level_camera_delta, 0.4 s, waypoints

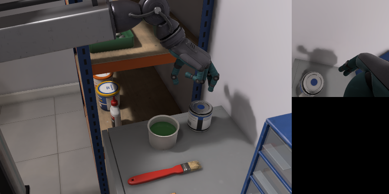R 129 448 646, 1 100 0, 97 -1 -26, 80, tips 15 0 122, 24 95 122, 6 95 123, -9 31 78, -19 32 70. Camera 629, 0 61 79, 100 0 0

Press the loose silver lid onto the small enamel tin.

R498494498500500500501t500500500i500500500m500500500r500500500l500500500
